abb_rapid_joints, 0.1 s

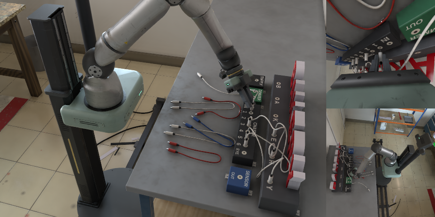R joints -11 40 19 112 -89 49 136, 590 124 900, 55 -41 -72, 59 80 0, 10. Torso joints 531. Base. Camera 589 -947 1764, -24 72 -65, 96 28 -4
MoveAbsJ [-11.2,40.1,19.4,111.8,-89.2,48.9,135.8], vmax, fine, tool0;
g_MoveTo 10.2;
Set_torso [531.4];
Set_base [0.0,0.0,0.0];

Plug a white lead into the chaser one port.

MoveAbsJ [-11.8,40.6,19.1,111.9,-90.0,49.4,136.9], vmax, fine, tool0;
g_MoveTo 0.0;
Set_base [0.0,0.2,0.0];
